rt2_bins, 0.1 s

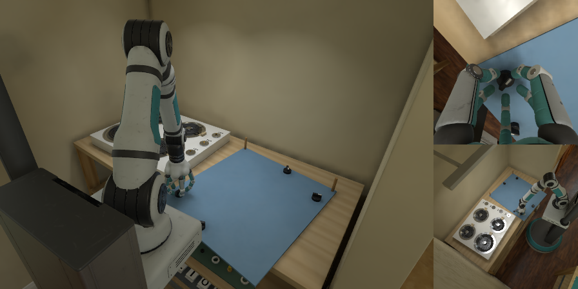R 417 186 42, 0 0 -100, -2 -100 0, 44, tips 0 -30 147, 29 -9 147, 18 24 146, -18 25 146, -29 -9 147. Base. Camera -222 -376 761, 74 44 -51, 52 -85 2

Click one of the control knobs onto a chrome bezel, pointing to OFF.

0 128 128 128 128 128 128 198 128 129 128 127 128 128 128 127 128 128 128 128 129 128 128 128 128 128
